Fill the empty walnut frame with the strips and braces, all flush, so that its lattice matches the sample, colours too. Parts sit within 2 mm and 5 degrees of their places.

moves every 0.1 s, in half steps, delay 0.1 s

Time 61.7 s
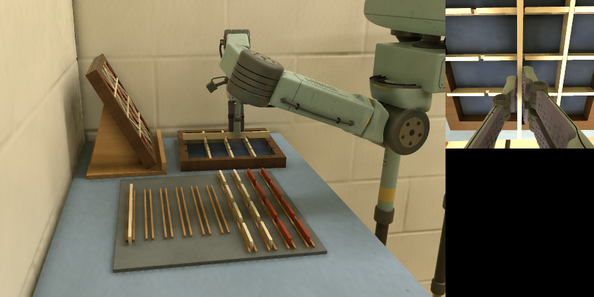C519 R511598579501600499489501599006e516544489

R500504500
hold
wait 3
R499504499499500501500
R500506497
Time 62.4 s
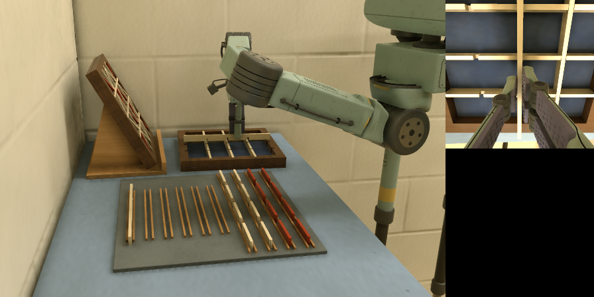C519 R511599579500600500489500599006e516544489

R500508497500500503500
R500508500500500503500
R500508503
R500506506
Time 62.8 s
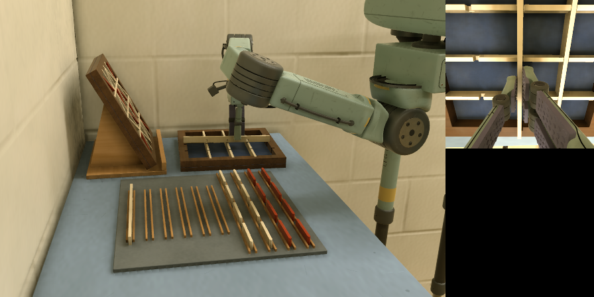C519 R511600579499600500489500599006e516544489

R501506504500498500500
R504504501500500497500
R504504499
R501506496
